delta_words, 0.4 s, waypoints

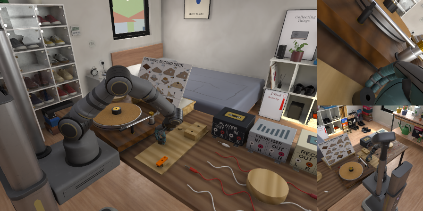R -2 610 822, 0 100 -1, -55 0 83, 40, tips 12 13 105, 18 65 105, 3 66 105. Base. Camera 1417, -1 44 90, 100 2 0

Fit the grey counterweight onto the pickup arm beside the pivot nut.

R down 1 close 14t500507500i500492500m500492500 B500500500
